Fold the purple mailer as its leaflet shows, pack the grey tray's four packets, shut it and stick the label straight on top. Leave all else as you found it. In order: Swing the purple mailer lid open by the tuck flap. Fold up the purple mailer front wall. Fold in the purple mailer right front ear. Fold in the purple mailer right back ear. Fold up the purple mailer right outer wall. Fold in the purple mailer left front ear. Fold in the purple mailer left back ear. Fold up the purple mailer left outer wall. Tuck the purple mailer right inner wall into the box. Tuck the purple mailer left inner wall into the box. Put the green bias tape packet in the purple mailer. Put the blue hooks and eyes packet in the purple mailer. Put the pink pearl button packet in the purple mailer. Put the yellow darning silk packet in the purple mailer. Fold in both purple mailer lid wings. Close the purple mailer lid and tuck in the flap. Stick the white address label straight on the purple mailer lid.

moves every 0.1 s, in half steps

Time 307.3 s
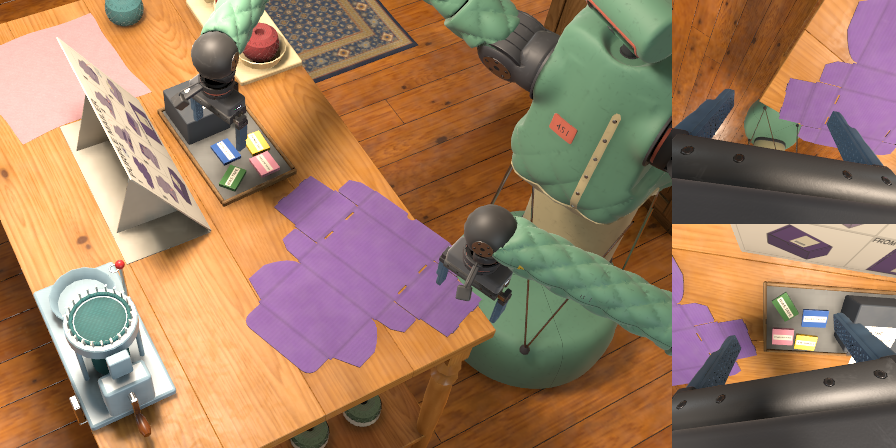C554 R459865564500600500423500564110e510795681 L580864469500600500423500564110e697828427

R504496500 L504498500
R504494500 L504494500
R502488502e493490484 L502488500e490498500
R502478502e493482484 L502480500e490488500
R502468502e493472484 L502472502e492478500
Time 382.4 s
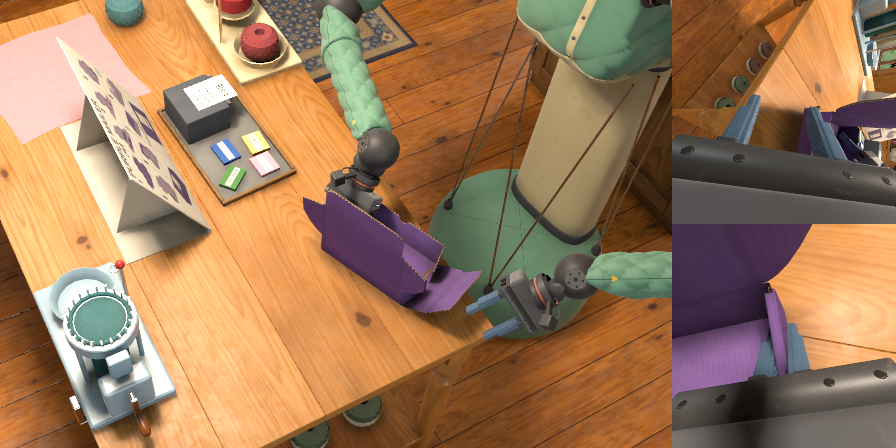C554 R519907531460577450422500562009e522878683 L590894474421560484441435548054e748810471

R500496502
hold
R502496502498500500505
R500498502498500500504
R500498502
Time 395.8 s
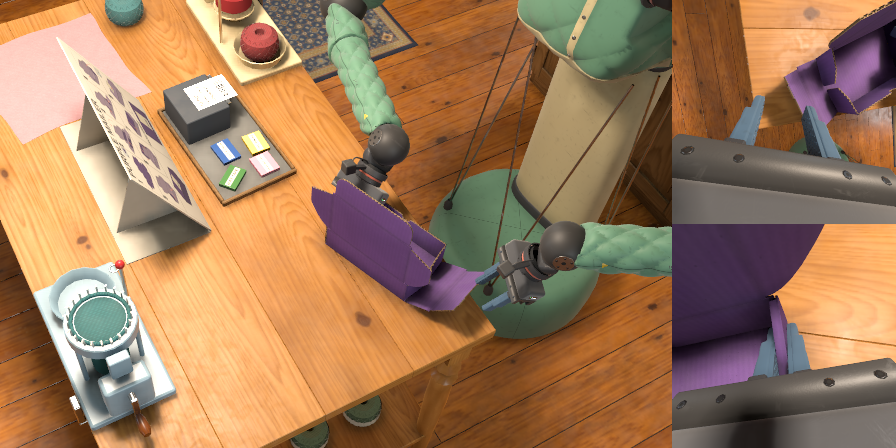C554 R520905533452566443423500564009e525881689 L591879481450587504482485597045e741798466

R500506502 L511544474527442531504
L497550484529448531500
L492552490529452529500
L490550494525458527505
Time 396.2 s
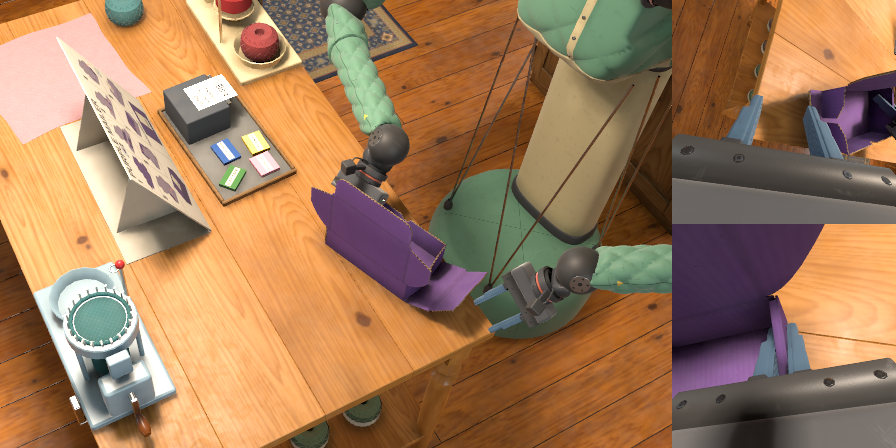C554 R520905533452566443424500564009e525881689 L593890475431572495449456574049e747802469

L490544496523462525500
L492540496521464525500e494550508
L494534498517470519500e492544506
L498516500508484510500e492526502
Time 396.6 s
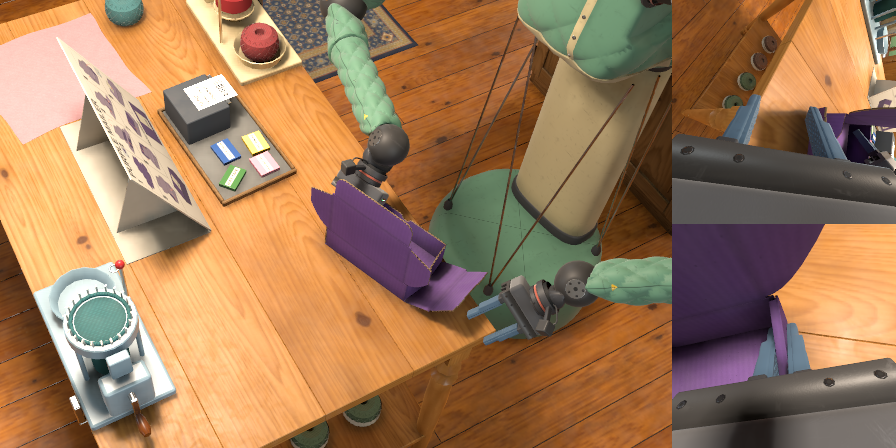C554 R520905533452566443423500564009e525881689 L591899473422561487442437552054e747811471

hold
hold
hold
hold
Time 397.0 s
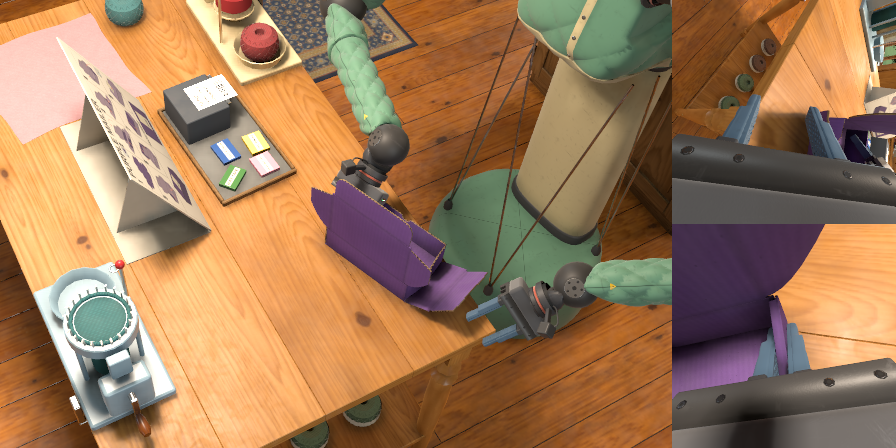C554 R520905533452566443423500564009e525881689 L591900473422560486442436549054e747812471

L477500529
L456502554500498500500
L448498558
L452490550
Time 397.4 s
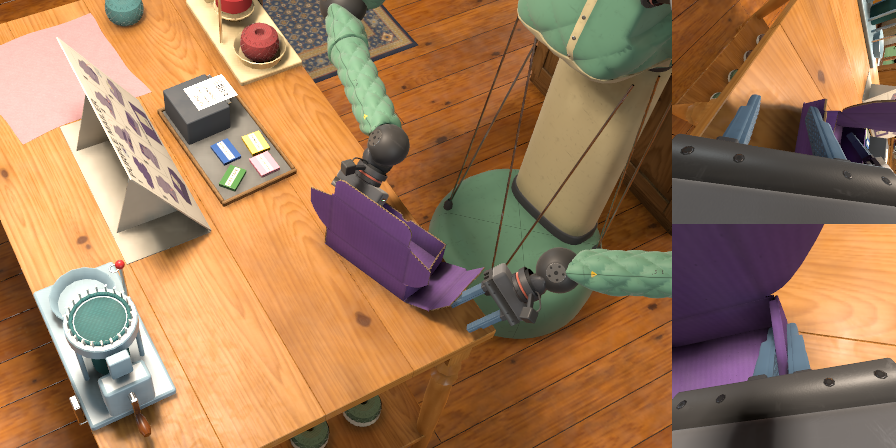C554 R520905533452567443424500564009e525881689 L583900482422560485441436549054e742818470

L454482544e452526490
L454478544500500500505e450522490
L454474542500500502500e454522492
L455476540502500502512
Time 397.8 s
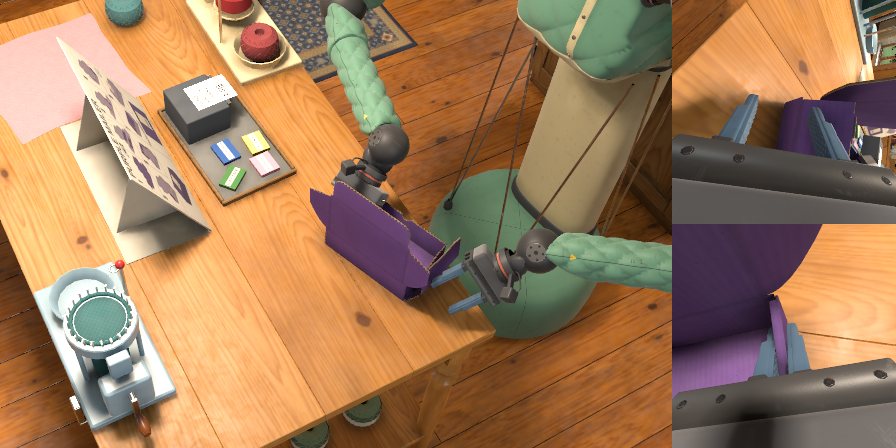C554 R520905533452567443423500564009e525881689 L573896491421560485441435548066e733823469

L455478540502500504500
L455480540502500504500
L457490540
L461496535500500500496
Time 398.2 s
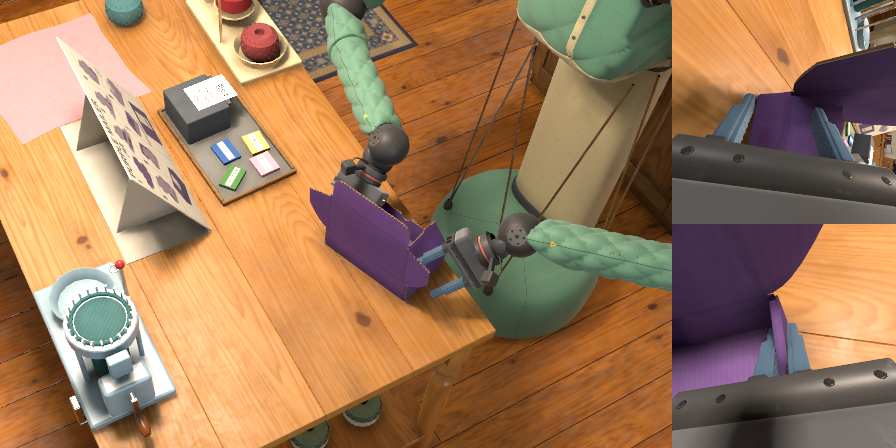C554 R520905533452566443424500564009e525881689 L564893498420559486442433547066e725829468

L471504527496500494500e452518496
L481510519492502490500e454508494
L490508510492502492500e468504495
hold
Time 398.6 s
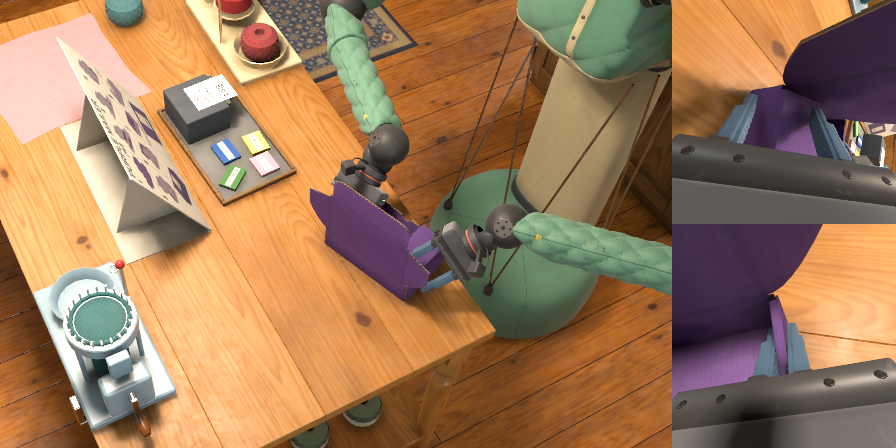C554 R520905534452567443424500565009e525881688 L560895501423562484440438550062e717831468

hold
hold
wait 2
L498500506498500498485
L494502510496500494482
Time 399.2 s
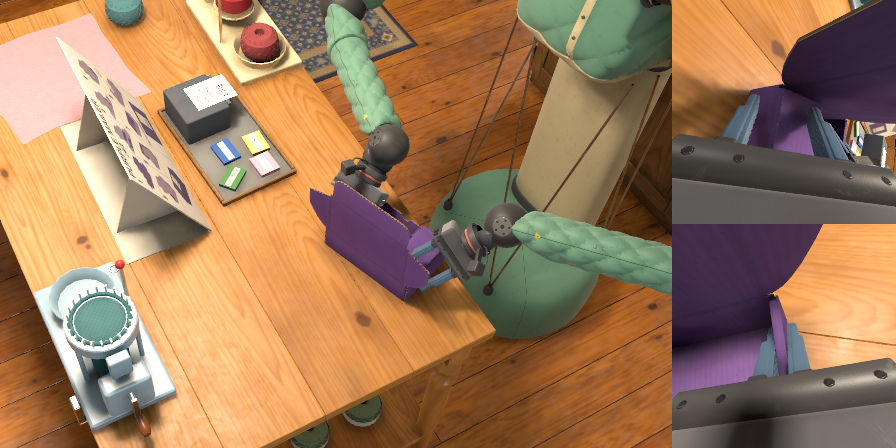C554 R520905533452567443424500564009e525881688 L560895501423562484440438551056e717832467

L494504510489500486500
L498506506481500477496
L498506502477500473500
L498506504477502471495
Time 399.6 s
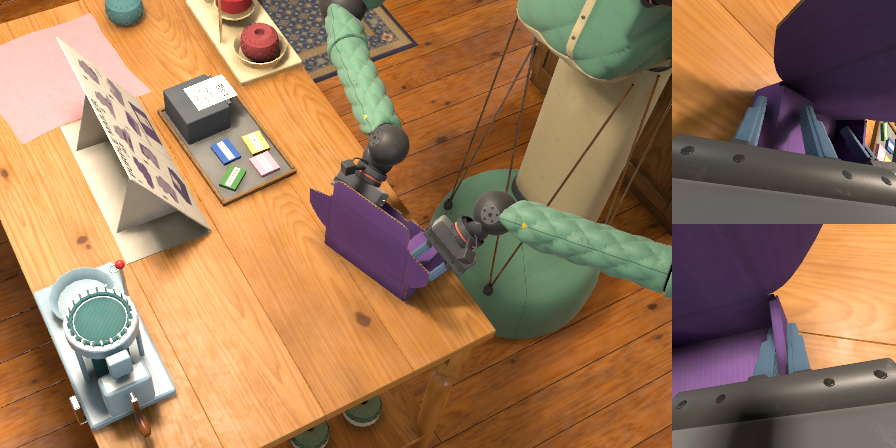C554 R520905534452567443424500565009e525881688 L559896502434571475431456558036e709831466

L498506502477500471500e438496492
L500506502477500473494
L500508502477500473500
L502508502477500473490e436500498
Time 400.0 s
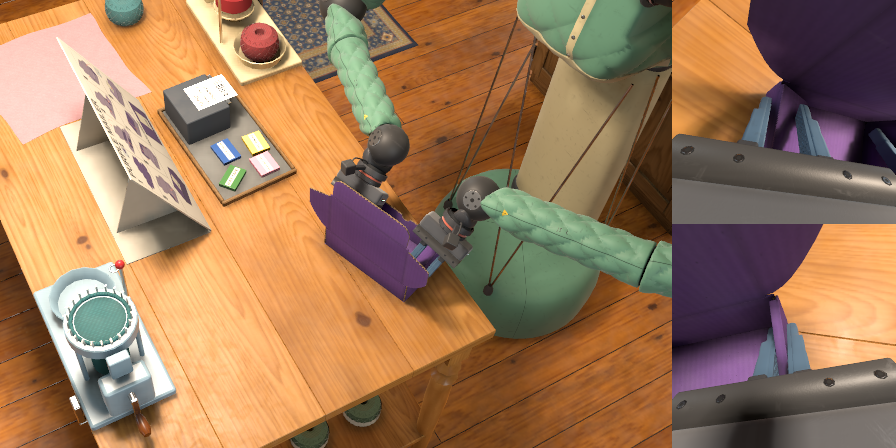C554 R520905534451567443424499565009e525881688 L559898502449577462425481563023e698831465

L504512500477500473500e436500500
L502516502479500475500e442504502
L504522500485500487500
L506524498490500498500
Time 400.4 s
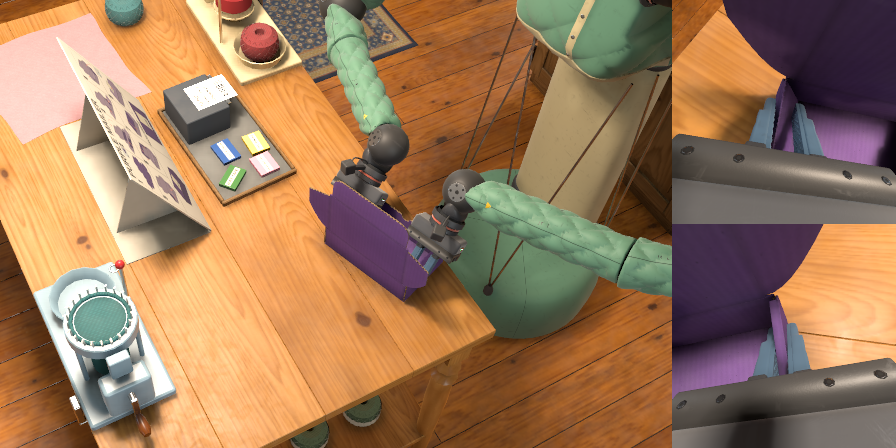C554 R520905534451567443424500565009e525881688 L560901501459578452424499564021e688831465

L508528498492500504500
L508526496492500504487
L508520496
L506510498498498500500
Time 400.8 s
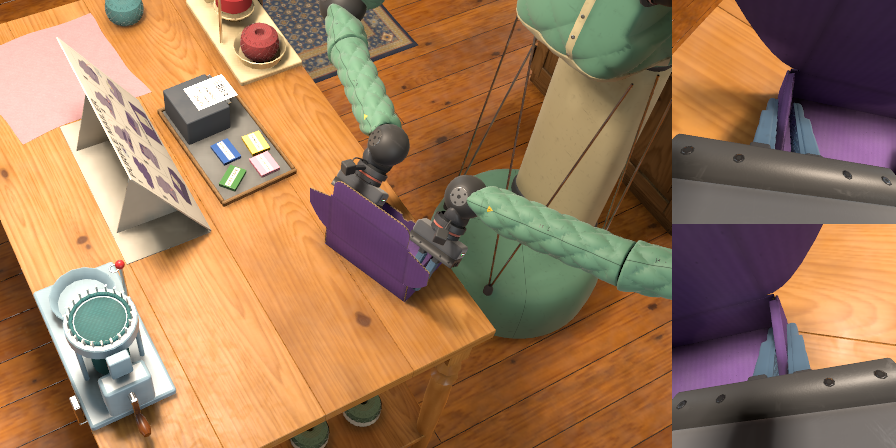C554 R520905534452566443424500564009e525881688 L561905501457574449424500565012e689834466

hold
L500502500498500498500
L502502500490500488503
L504506498483500479500e452500502
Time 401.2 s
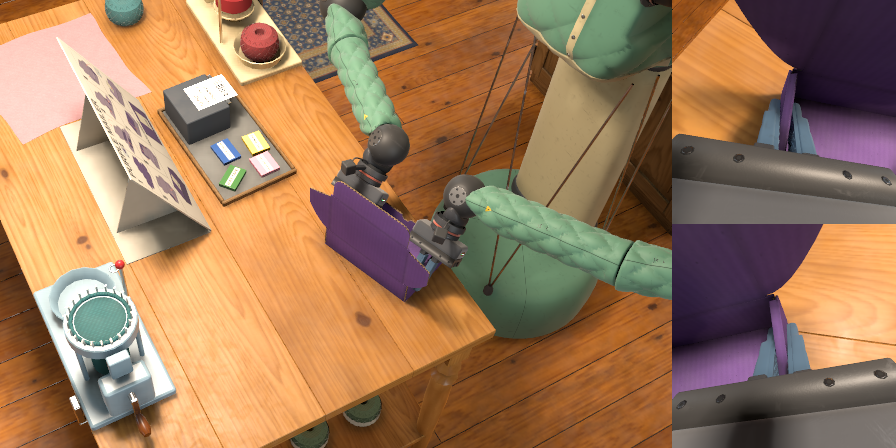C554 R520905534452566443424500564009e525881688 L561905501460574446424505565011e688834466

L502520498485498483500
L502532500492498490500
L502530500
hold
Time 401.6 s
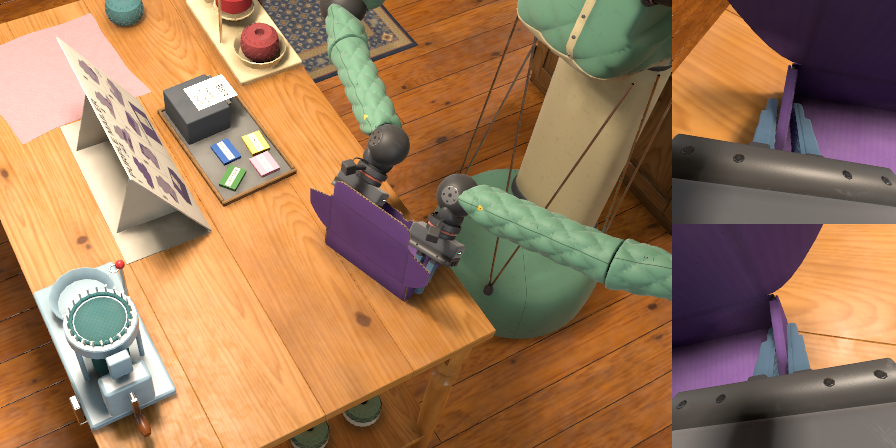C554 R520905533452566443424500564009e525881688 L562907500465575443424513564016e684835467

L500522500
hold
L498518500494502502497
hold
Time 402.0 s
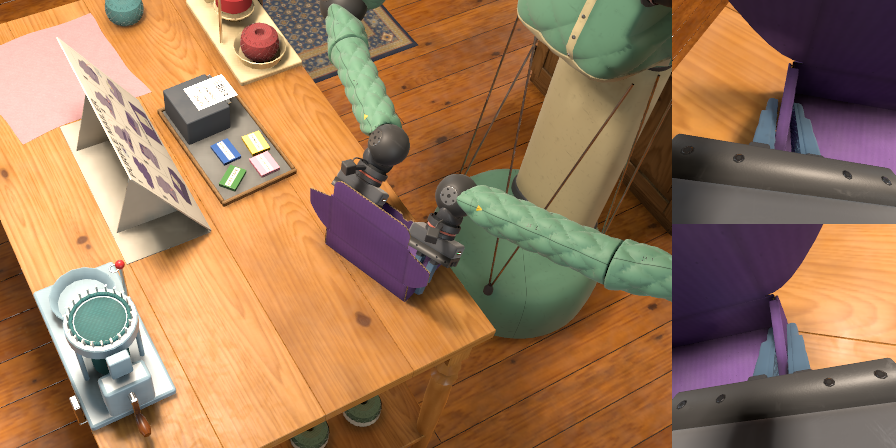C554 R520905534452566443424500564009e525881688 L562908500466575444424514564016e683835467

hold
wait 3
R500500500 L498506500
R500498500494500504522 L498496500494502504515
L498492500
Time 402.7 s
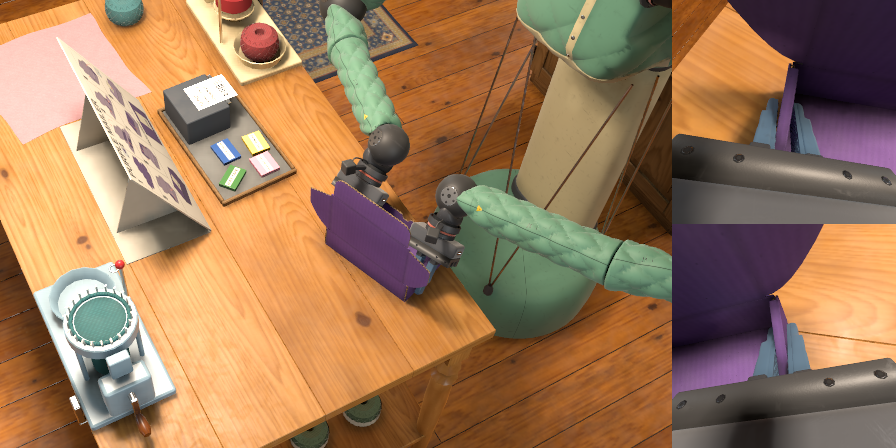C554 R520905534452566443424500564013e525881688 L562908500466575444424513564026e684835467

hold
L500496502496500502500
R502494504496500504504 L502492504498500502504
R513460514e492490502 L511458516e498484494
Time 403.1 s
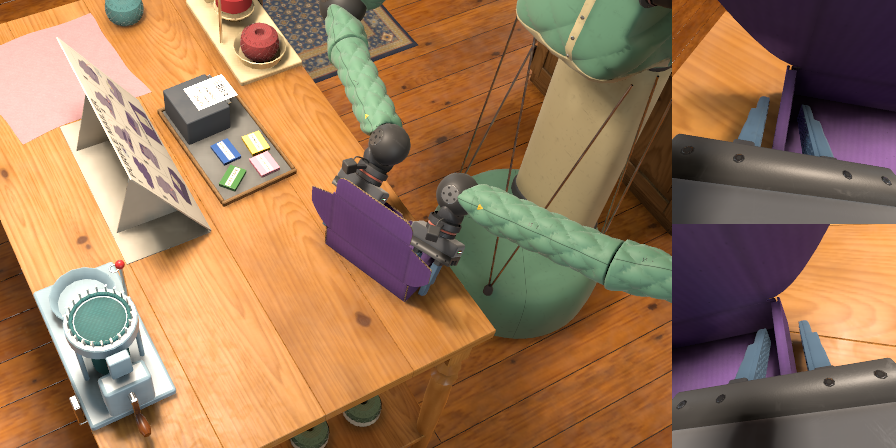C554 R521904534451565442424499564035e525881689 L562906501465574443424513564035e684835467

R523420527498500502504e482480505 L521418525498500502504e502470490
R527396535500500500500e478474503 L527394533e506464488
R525404537504500496505e476474497 L531400533500504498500e509462486
R509434536521500481500 L537418519506522490500
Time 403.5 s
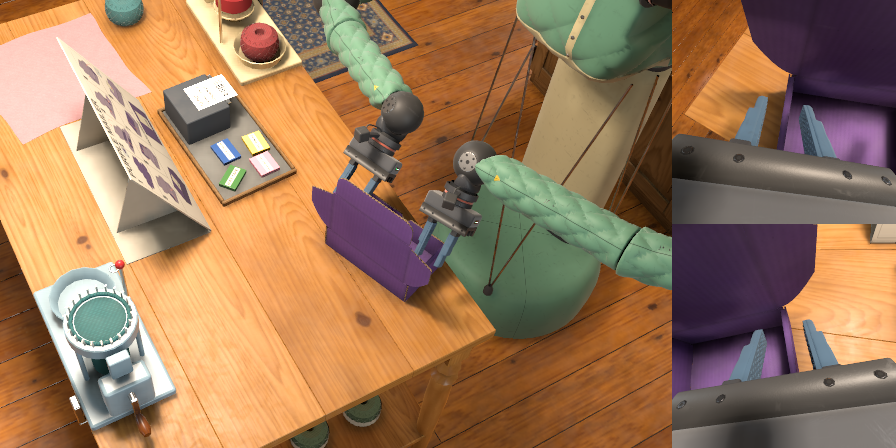C554 R526885541452567444423500564044e521877690 L568886507464575444426514566039e686827464

R491470536539500467504 L542438500513542479500
R483494535547500460500 L544456488517552475500
R479504535548500458504 L543468484519556475500
R469510535550498458500 L535472485517556475500
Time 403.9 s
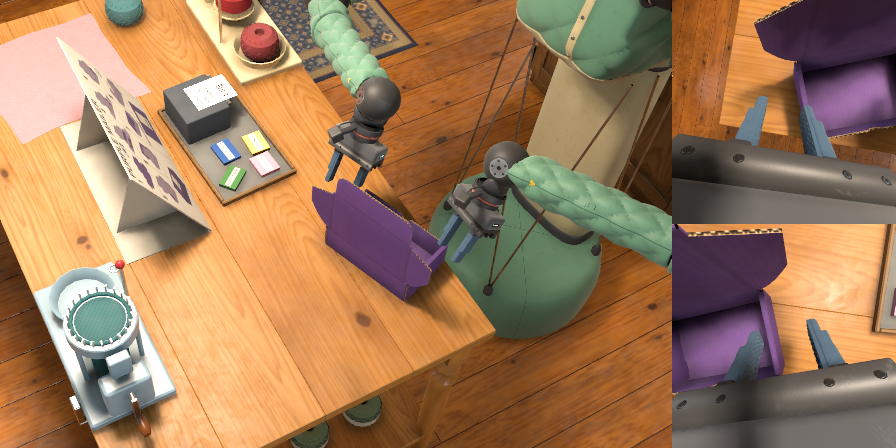C554 R522884547471590466423500564052e515870684 L576878505461585465454515588039e704813460

R457510540549496460500 L527470483515556475503e552442494
R428508547545492464500e461446477 L517468479513558475500e534446495
R404506550537486471500e446422496 L507468476509560478500e520456495
R384502550523482483500e450426514 L495466472507560482500e502466496
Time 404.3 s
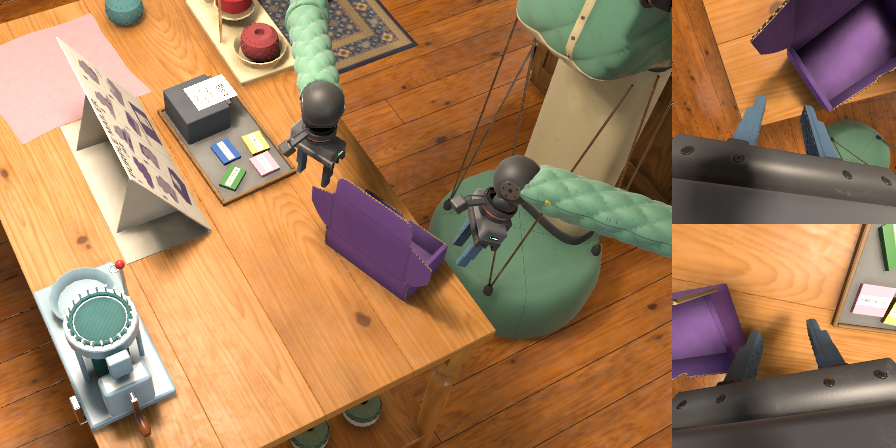C554 R508886555496600496419499559052e507859681 L580872500467594488497511599042e713801459

R378498547510480492503 L489466468505560482500
R374496545502478498500 L481464467501562484500
R375496541500478500500 L475464465499562486503
R377502541500478500500 L473464463499560486500
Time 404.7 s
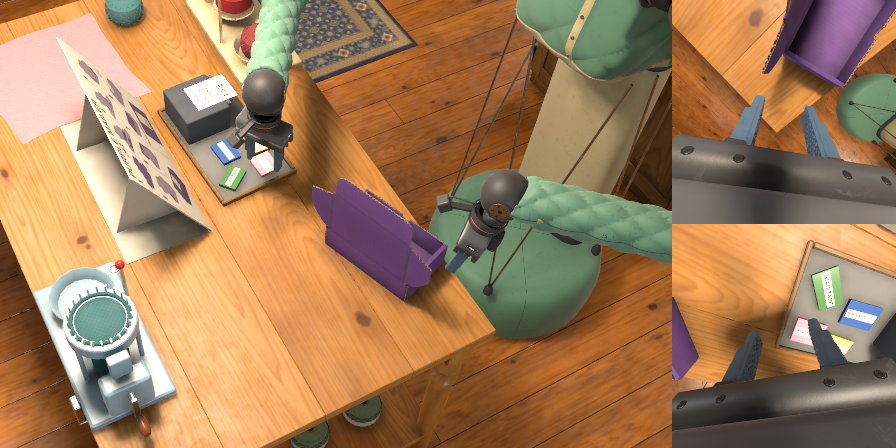C554 R479886565500600501410500544055e501849688 L575865491478597504546507589045e710796458

R387516538500480500500 L475466467501556486500
R421548527498486502500 L483476481500538492500
R462574513498494502500
R490556508500498502500
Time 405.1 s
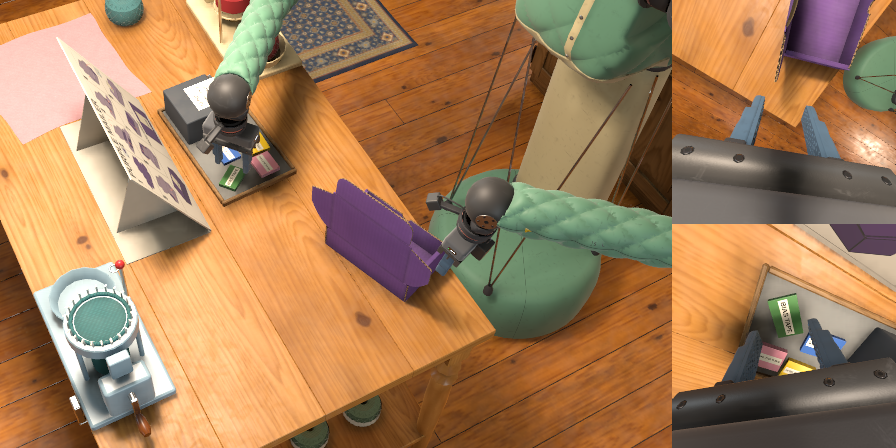C554 R464896569501600500407500536055e500848691 L572861487484598509564503576045e705794457

R498518504
R502500502
hold
R502504502
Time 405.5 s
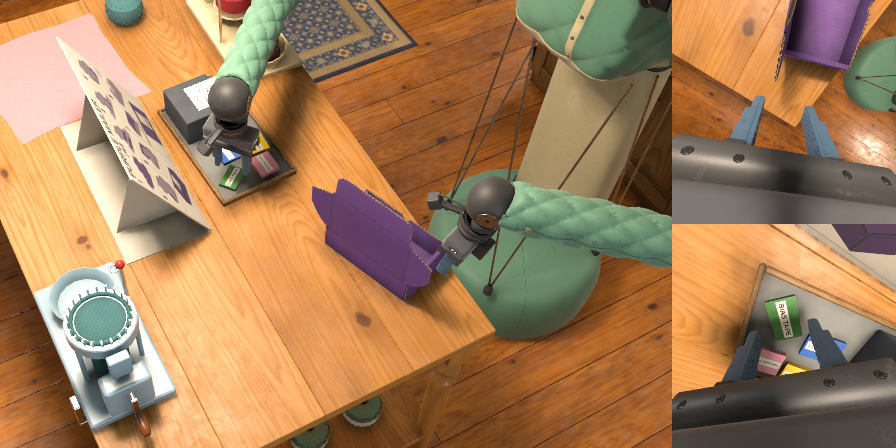C554 R464899569500600500407499536055e500849691 L572861488484598509564504577045e705794457

R500526504
R502546506e508514488
R502546506e506512488
R500530504 Le486498499
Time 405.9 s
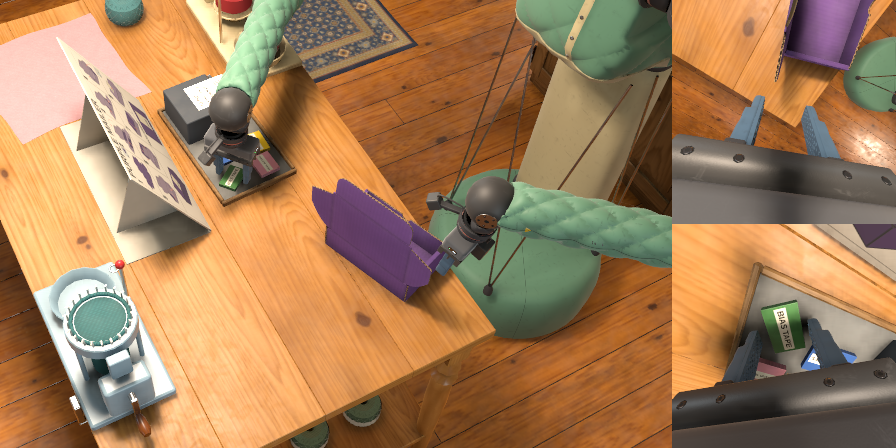C554 R464907570500600501407499536055e501850691 L572861488484598509564504577045e705794457

R500512502
hold
hold
R500498504500498500473
hold
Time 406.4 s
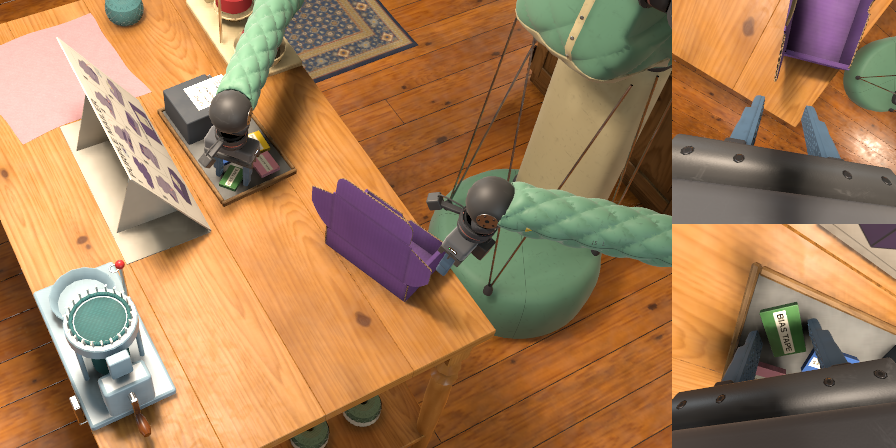C554 R464909570500600501406499535054e502851691 L572861488484598509564504577045e705793457

hold
hold
hold
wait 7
R500458502
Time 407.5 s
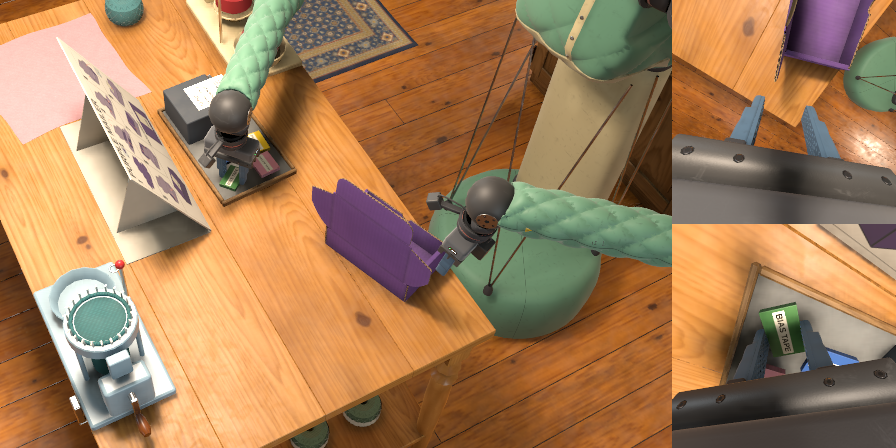C554 R464909570500600501406499535038e502851691 L572861488484598509564504577045e705793457

R502420502498502500500
R514396497498504500500
R538402493500506500500
R575432477502512500500
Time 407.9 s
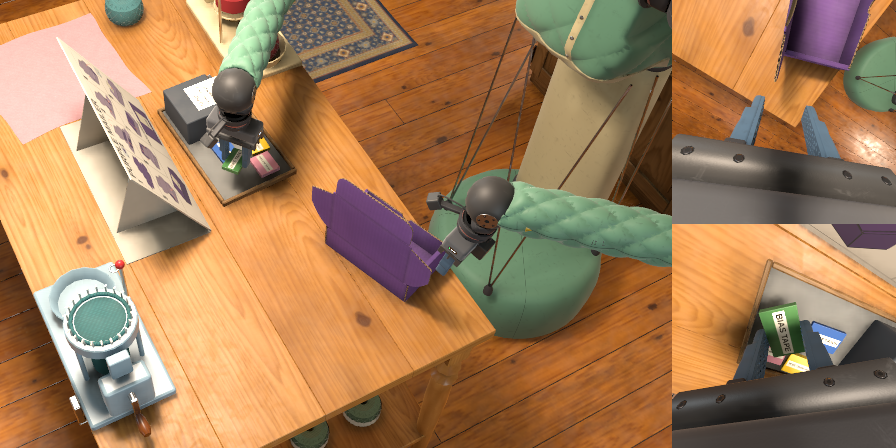C554 R468890569499600500407499537038e499846692 L572861488484598509564504577045e705793457

R609466466500520498500
R625492461500522498500
R627496461500522500500e520534453
R627500459500522500500e520532447
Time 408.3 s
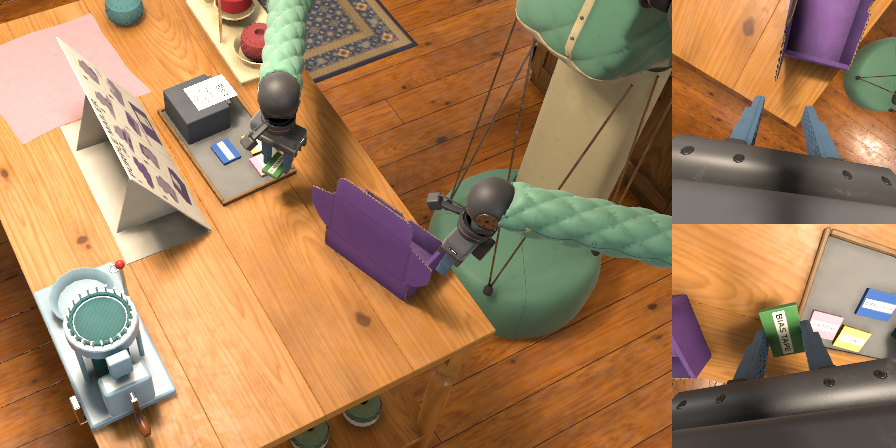C554 R492886561499600500414499551038e502852686 L572861487484598509564504577045e705793457

R627498457500520498500e508508444
R622500451500518498500e508504434
R616496442500514500500e505496422
R612500432500510498500e507492410
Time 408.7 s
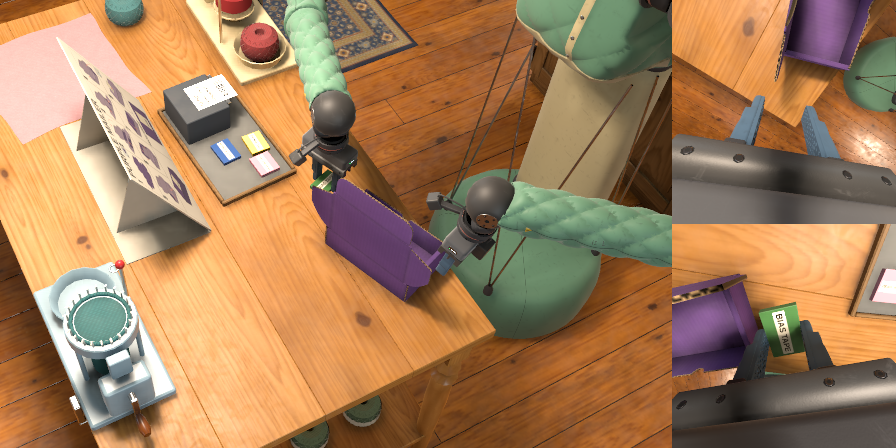C554 R518887550499600501422499562038e504853673 L572861488484598509564504577045e705793457

R605498422e518498397
R603498414e534512391
R601498410e530496387
R595502412e522478389
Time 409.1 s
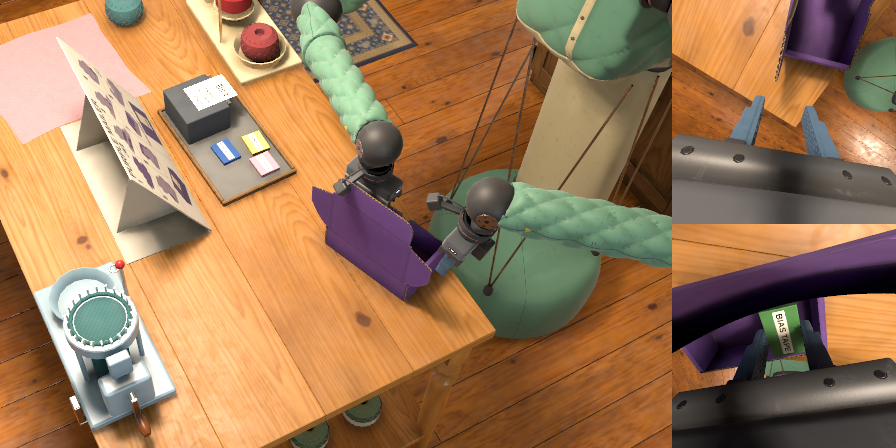C554 R540887532500600501423500564038e509853652 L572861487484598509564504577045e704793457

R589510419498502500500e532488397
R566538442e539514428
R539566469498500500500
R516586489
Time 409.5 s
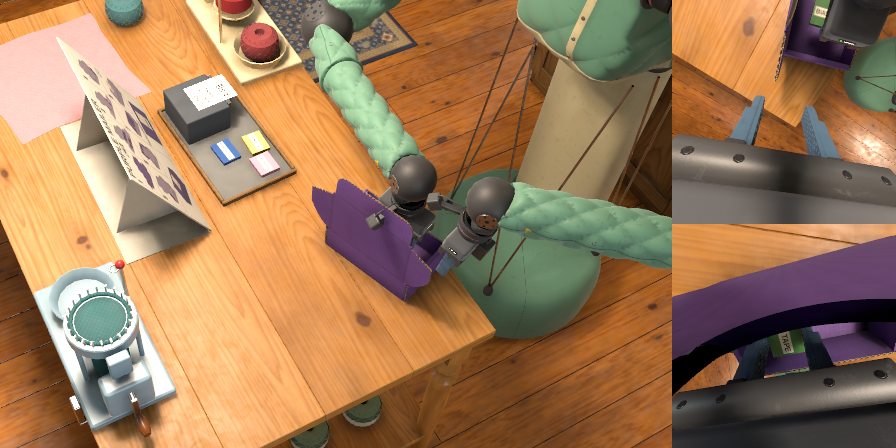C554 R555895518500600501424500564038e515854638 L572861487484598509564504577045e704793457

R502584500
R498562504
R500538504
R502514502
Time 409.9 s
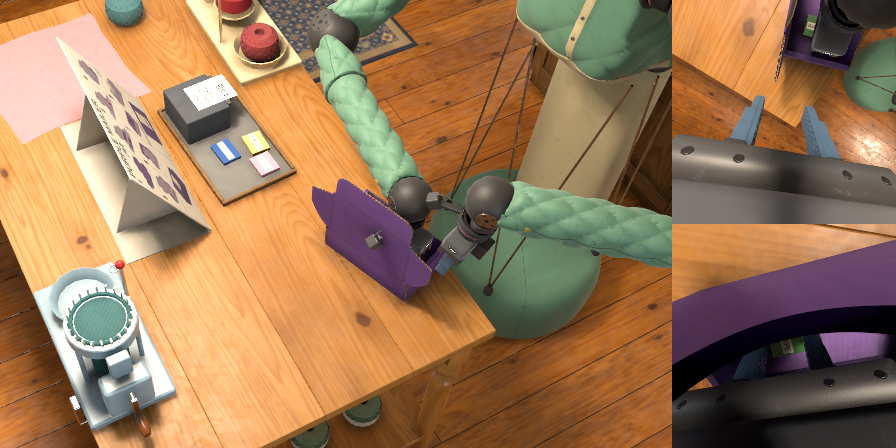C554 R555909518500600500423500564038e518860639 L572861488484598509564504577045e704793457

hold
hold
hold
R498498504500500500510
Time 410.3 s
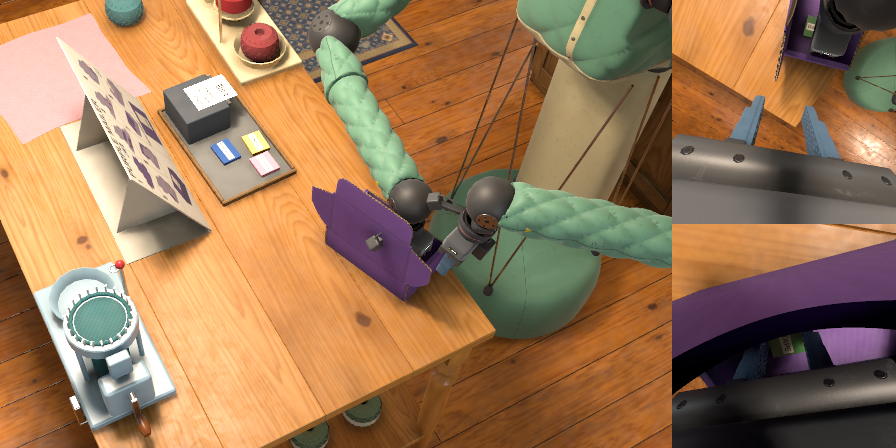C554 R555910518500600500423500564038e519860639 L572861487484598509564504577045e704793457

hold
hold
hold
R502488502
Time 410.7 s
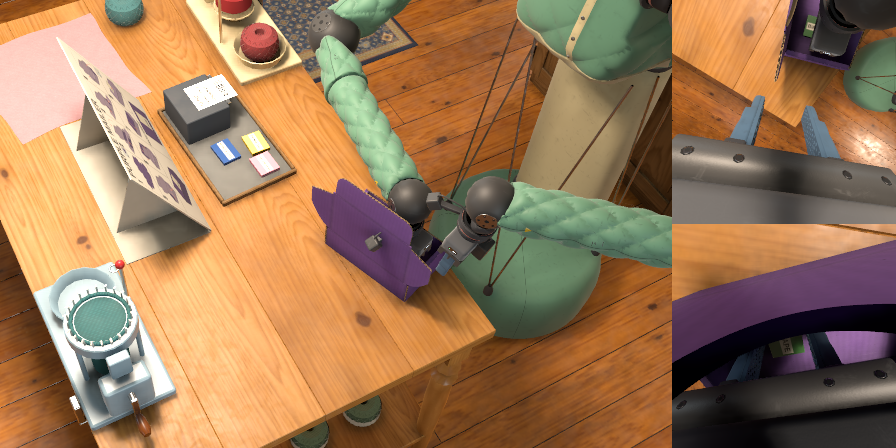C554 R555910518500600500423500564048e519860639 L572861487484598509564504577045e704793457

R502450502
R498410504500500500503e481464483
R487392517
R469400531500500500507
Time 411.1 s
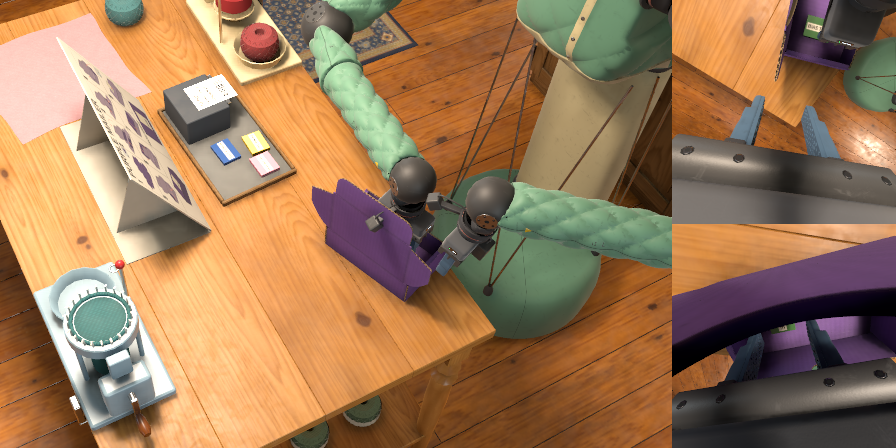C554 R553893520500600500423500564058e514854639 L572861487484598509564504577045e704793457

R442436558
R417472581500500500507
R405492594e460484596
R403496594500500500505e462482597
